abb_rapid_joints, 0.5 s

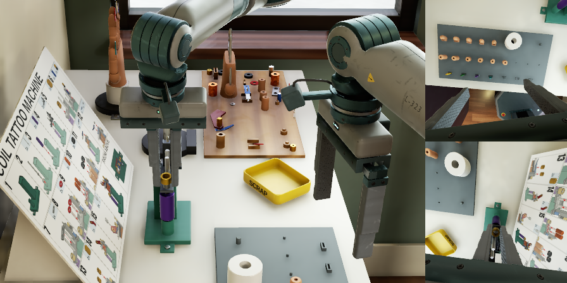R joints 80 3 -82 54 73 -98 -27, 732 -35 131, -4 -15 -99, 97 -23 0, 18. L joints 73 42 -73 118 81 -101 73, 528 197 177, 0 0 -100, 0 -100 0, 128. Torso joints 754. Base. Camera 914 925 767, -23 -83 -50, -97 25 1
T_ROB_R: MoveAbsJ [79.8,3.5,-82.0,54.0,73.1,-97.8,-26.9], vmax, fine, tool0;
T_ROB_R: g_MoveTo 17.7;
T_ROB_L: MoveAbsJ [73.0,42.1,-72.6,118.3,81.4,-101.0,73.5], vmax, fine, tool0;
T_ROB_L: g_MoveTo 128.0;
Set_torso [754.1];
Set_base [0.0,0.0,0.0];

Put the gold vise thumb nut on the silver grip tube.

T_ROB_R: MoveAbsJ [79.9,1.3,-83.2,50.4,72.3,-99.0,-28.1], vmax, fine, tool0;
T_ROB_R: g_MoveTo 0.3;
Set_base [0.1,0.0,0.0];
